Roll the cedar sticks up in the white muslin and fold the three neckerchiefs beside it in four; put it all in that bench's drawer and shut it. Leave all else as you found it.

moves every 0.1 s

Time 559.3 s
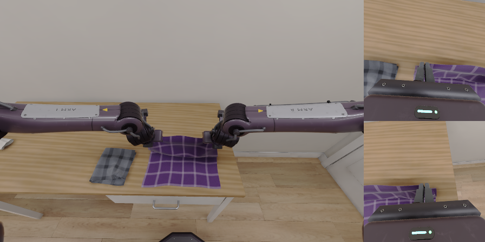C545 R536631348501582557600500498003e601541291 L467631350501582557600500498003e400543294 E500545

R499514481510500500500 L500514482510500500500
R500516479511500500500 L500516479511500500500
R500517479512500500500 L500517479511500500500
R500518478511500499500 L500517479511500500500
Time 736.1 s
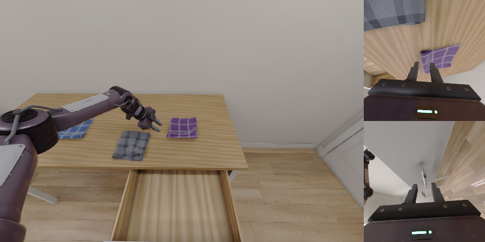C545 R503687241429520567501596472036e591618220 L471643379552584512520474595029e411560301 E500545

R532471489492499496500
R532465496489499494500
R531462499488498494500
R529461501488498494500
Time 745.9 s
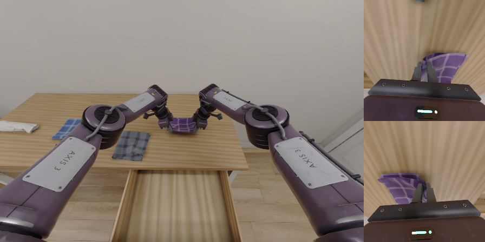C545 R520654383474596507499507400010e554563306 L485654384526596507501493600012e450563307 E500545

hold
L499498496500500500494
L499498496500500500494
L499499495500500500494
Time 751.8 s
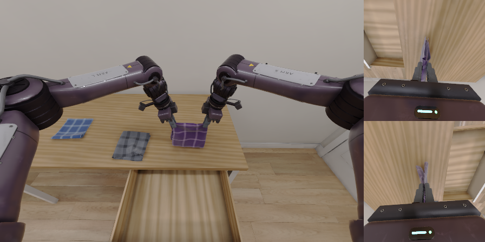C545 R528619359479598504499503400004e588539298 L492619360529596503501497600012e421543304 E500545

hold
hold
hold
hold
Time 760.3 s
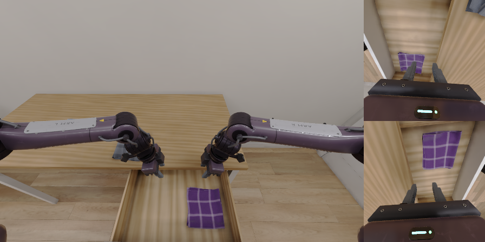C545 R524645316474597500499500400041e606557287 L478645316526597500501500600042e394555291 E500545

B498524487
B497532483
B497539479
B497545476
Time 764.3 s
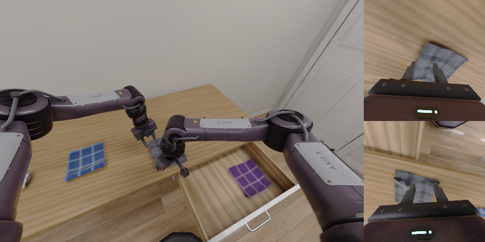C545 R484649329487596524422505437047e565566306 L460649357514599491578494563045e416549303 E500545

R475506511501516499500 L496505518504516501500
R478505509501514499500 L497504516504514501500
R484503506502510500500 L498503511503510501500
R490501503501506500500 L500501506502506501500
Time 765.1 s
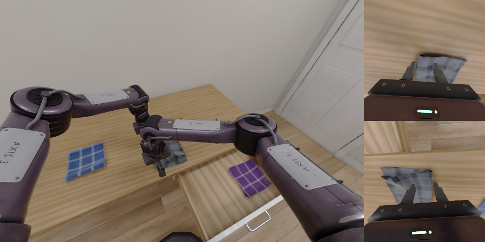C545 R473652333494596527410507458047e548569305 L458652365511599494590493543045e424550306 E500545

hold
hold
hold
L502499497
R502498499
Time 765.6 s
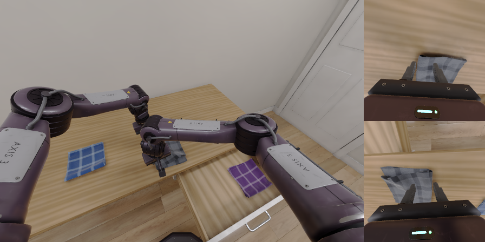C545 R473652333494596527410507457047e548569305 L458652365511599494590493543045e424550305 E500545

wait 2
L501499498
hold
R501502498 L501501498
R501506497501501500500 L501506498500501500500
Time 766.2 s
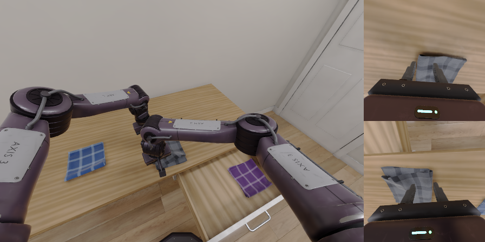C545 R473652333494596527410507457047e548569305 L458652365511599494590493543045e424550305 E500545

R500511496501503500500 L502512497500503500500
R500517495500503500500 L503518497500504500500
R500518496500502500500 L503519497
R501515498e496505498 L502515498500501501500
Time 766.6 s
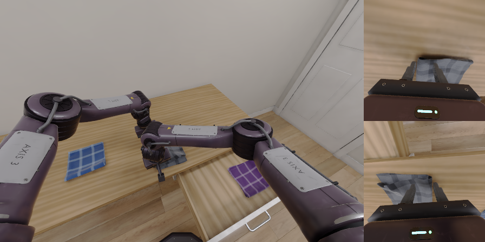C545 R473659332496596528408507461047e546573304 L459660364511599493592493539045e427554306 E500545

R501511499 L501511499
R502509499 L501509498
R501506498 L500506498
L500502498
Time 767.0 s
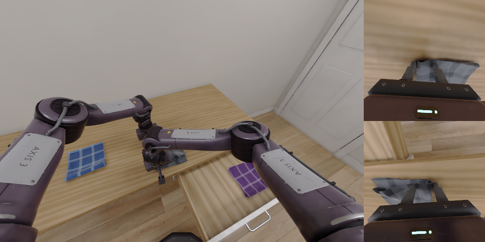C545 R473663332496596528408507461047e546574303 L459664364510599493592493538045e429557306 E500545

R501500499500501500500
hold
hold
R502500499500500500492 L502499499500500500494
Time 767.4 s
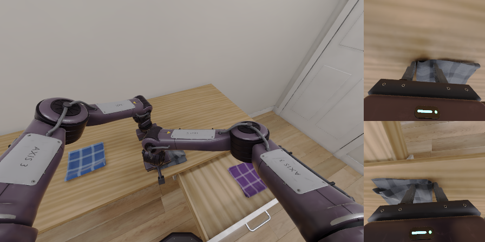C545 R473664332496596528408507462047e545574303 L459664365510599493592493538045e429557306 E500545

R504500500500500501484 L503499499500500500486
R505499500 L504499499
R505499500500500500477 L504499500500500500478
R504500501 L504499500
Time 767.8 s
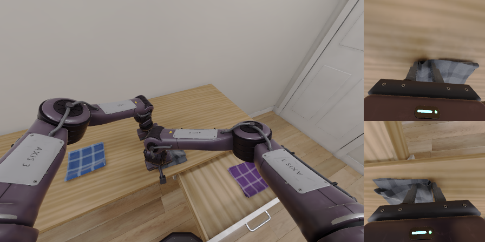C545 R474664332496596528408507462033e547574304 L460664365510599493592493538026e430558307 E500545

R503500501500500500490 L503499500500500500490
R503500500500500500490 L503499500
R504500500500500500490 L503499499500500500494
R504500500500500500494 L504498499
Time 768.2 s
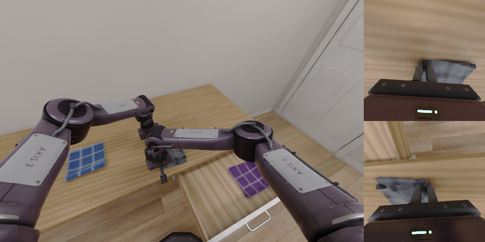C545 R475663333496596528408507462015e548574304 L461664366510599493592493538010e432558307 E500545

R504500501500500500493 L504498500500500500495
R505500501500500500495 L503498500500500500495
L502499499
hold
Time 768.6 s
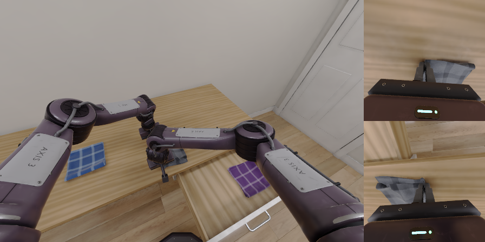C545 R476663334496596528408507462005e549574304 L462664366511599492592493538006e433559307 E500545

L501499499
hold
R502501499500500500490
hold
hold
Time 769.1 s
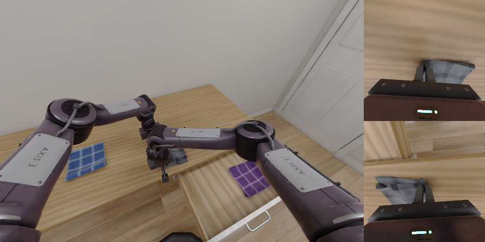C545 R476663334496596528408507462005e549574304 L463664366511599492592493538006e433559307 E500545

hold
R503495500 L502493499
R505487500 L503486500
R506478501 L505476501
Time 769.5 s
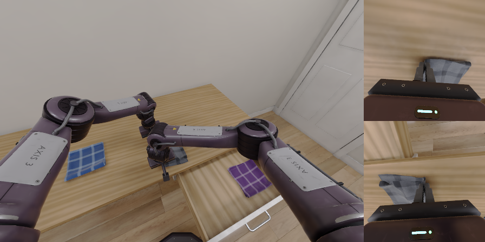C545 R477661334496596528408507462004e550573304 L463661366511599493592493538006e433557307 E500545

R507470502 L507469500
R510464502e511476506 L509463501500499500500
R512462502500499501500e513465507 L511461501500498501500
R517460504499497501500e516456505 L514459502499497501500
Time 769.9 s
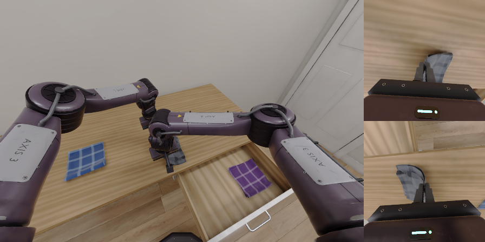C545 R482644335494596529408506460004e556562307 L468644368510599493591494540006e432548307 E500545

R522458505499496501500e522454502 L517458502498496500500
R524457506499495501500e527462498 L518457503498496501500
R524458505499494501500e528467495 L519458501498495501500
R527462502499492500500e530469492 L520461495498492500500
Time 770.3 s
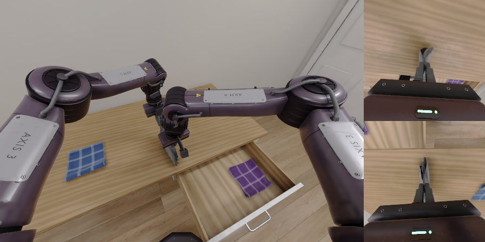C545 R490627338491596527411505454004e567544306 L474627369510599491589496546006e440539307 E500545

R529469498499489500500e533477490 L520468487498489500500
R528482494498486500500e533490490 L518483479497486500500e496487496
R526492492498485499500 L517493475498485499500e486491497
R524498490499485498500 L516498473498485498500e481497497
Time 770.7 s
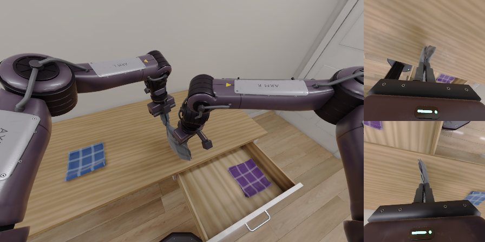C545 R503619336486596523422504437004e581537301 L482619362512599490578497563006e436533305 E500545

R523499490499485499500 L515498473499484498500e482497497
R524499490499484499500 L515498473499484499500e484499497
R525498489498484499500 L516498473499485499500e487503498
R525499489498485498500 L515499473498485499500e489506499
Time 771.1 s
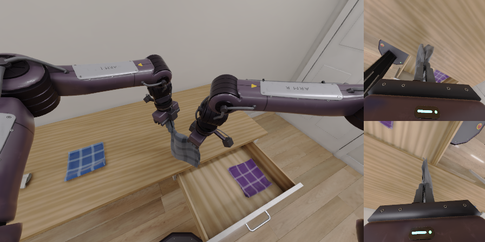C545 R515618332483597516442503419004e593537295 L490618349516598492558497581006e427532304 E500545

R524499490499485498500 L515499474498485498500e489506499
R524498490499485499500 L515499474498485498500
R524498490499485499500 L515499474498484499500
R525499490499484498500 L515498474499484499500
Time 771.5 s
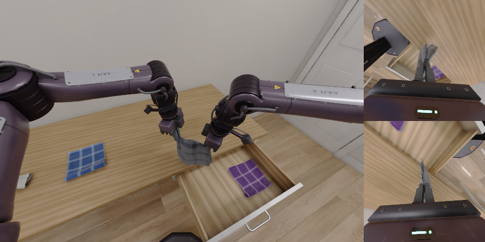C545 R526618327481598511463503407004e603537289 L497618338520598494537498593005e422535303 E500545

R525499489498484498500 L515498473499485499500
R524498489498485499500 L515499474498485499500
R524499490499485499500 L515499474498485498500
R524499490499485498500 L514499475499485498500
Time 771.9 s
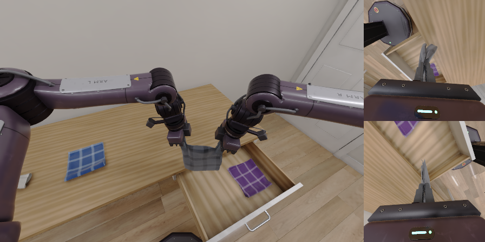C545 R537618323481598504486502401004e610538282 L504617327523597498514499599005e419538303 E500545

R521498491499487498500 L512499477499486499500
R516499493499490499500e505496492 L509498483499490499500
R510499495499493499500e502492495 L505499489499494500500
R504499497 L501500494499497500500
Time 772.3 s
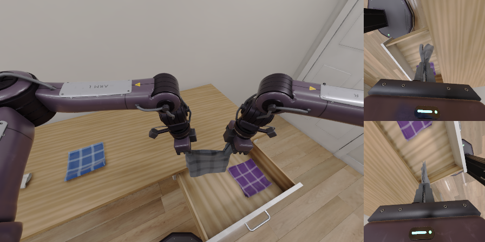C545 R543617321482598501499500400004e614536277 L508617321524597500501500600005e420540304 E500545

hold
L498499499
hold
hold
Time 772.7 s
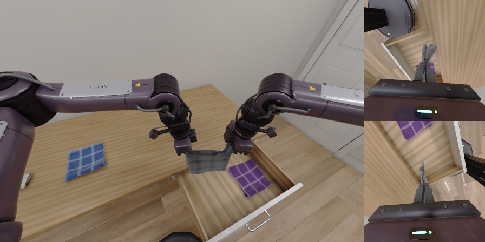C545 R543617321483598500500500400004e614536277 L508617321524597499500501600005e420540304 E500545

hold
hold
hold
hold
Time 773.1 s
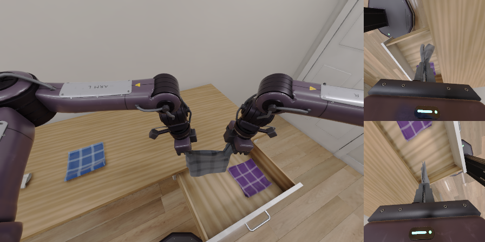C545 R543617321483598500500500400004e614536277 L508617321524597499500501600005e420540304 E500545

hold
hold
hold
hold
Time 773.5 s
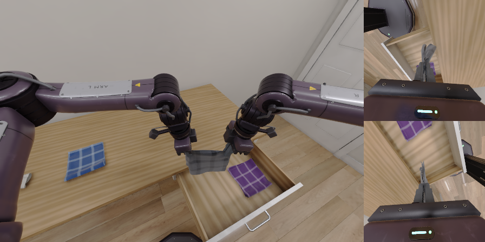C545 R543617321483598500500500400004e614536277 L508617321524597499500500600005e420540304 E500545

hold
B500495503
B501487507
B502479511
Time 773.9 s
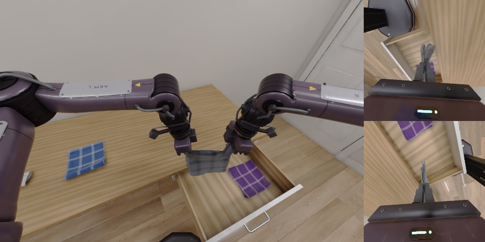C545 R544617321483599500500500400004e615536277 L508617321524597499500500600005e421540304 E500545

B503473514
B504466517
B504460521
B504455524
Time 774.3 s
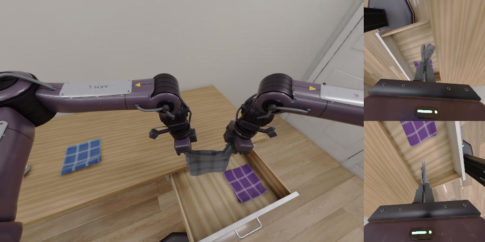C545 R543617321483598500500500400004e612536276 L508617321524597499501501600005e419540304 E500545

B505451526
B506447528
B507444530
B507442531
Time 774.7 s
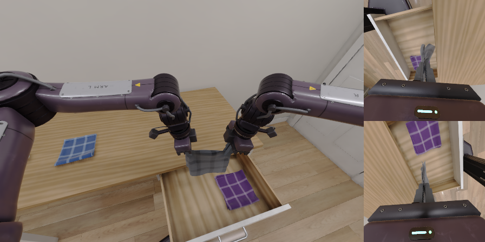C545 R543617321483598500500500400004e611536276 L508617321524597499501500600005e418540305 E500545

B507440531
B506439531
B506439532
B507441532
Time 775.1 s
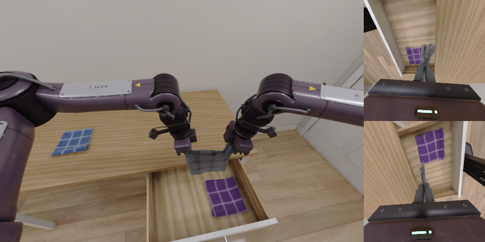C545 R543617321482598500500500400004e611536276 L508617321524597499501500600005e417540305 E500545

B507443530
B506446529
B505450527
B505454525
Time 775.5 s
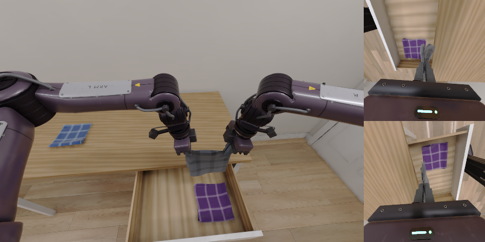C545 R543617321483598500499500400004e611536276 L507617321524597499501501600005e417540304 E500545

B505458522
B504464519
B503470515
B502477512
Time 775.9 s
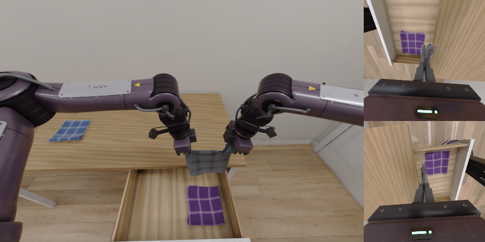C545 R543617321482598500499500400004e612536276 L507617321524597499501501600005e418540304 E500545

B501484509
B501491505
hold
hold
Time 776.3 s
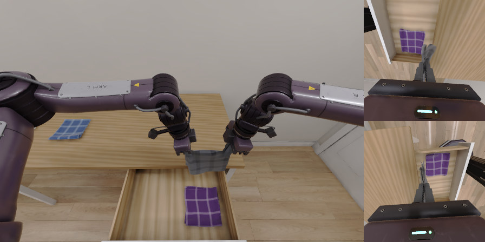C545 R543617321483598500500500400004e613536277 L507617321524597499501500600005e419540303 E500545

hold
hold
hold
R500499499
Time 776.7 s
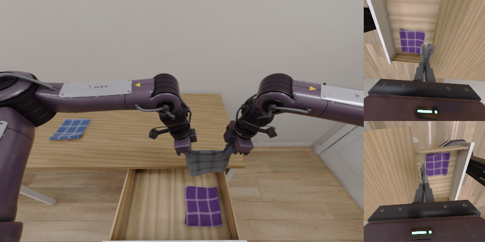C545 R543617321483598500499500400004e614536277 L508617321524597499501500600005e420540304 E500545

hold
hold
hold
hold
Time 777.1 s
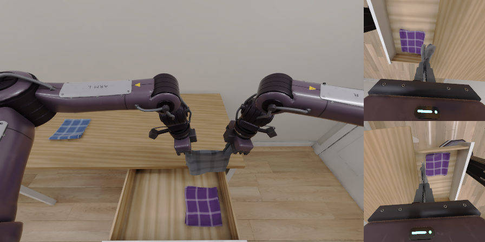C545 R543617321483598500499500400004e614536277 L508617321524597499501500600005e420540304 E500545

hold
hold
hold
hold
hold
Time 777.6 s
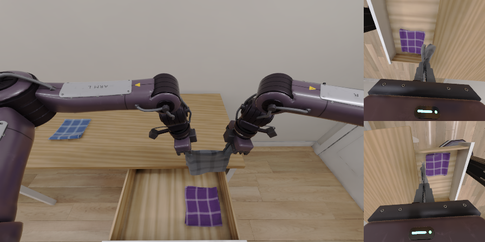C545 R543617321483598500499500400004e614536277 L508617321524597499501500600005e420540304 E500545

R500506498 L499506499
R500515498500500499500 L499515498
R500526499 L500526498
R501536500500499498500 L500536499
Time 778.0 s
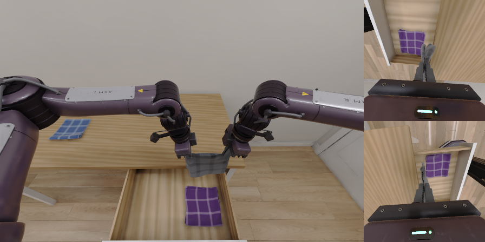C545 R543624321483599500499500400004e613539279 L508624321524597499501501600005e421543305 E500545

R501540501 L500541501
R501540504501500498500e491513513 L499541504501499500500
R500538508501500498500e488512515 L499538508
R500536511e487514515 L498536511
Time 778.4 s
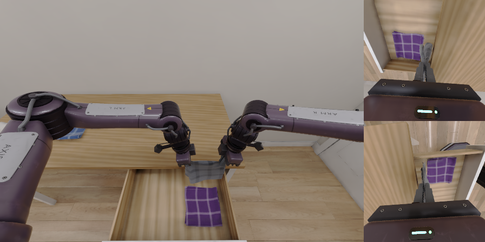C545 R544642323486599500500500400004e610545284 L508642323524597500500500600005e423553306 E500545

R500534512e487514514 L498535512
R500534512501500499500 L498534512
R500535505 L499535504
R500534494500500499500 L499534495
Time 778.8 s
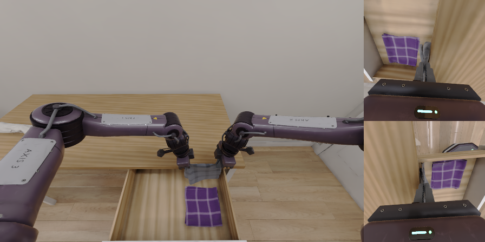C545 R544658327487599500500500400004e605552289 L509658327524597500500500600005e427561306 E500545

R500532481 L499532481500500499500e501517498
R500530470500500499500 L499530470499500499500e499517497
R500529465499500500500 L499529465e499519496
R500528466 L499529466499500500500e501519496
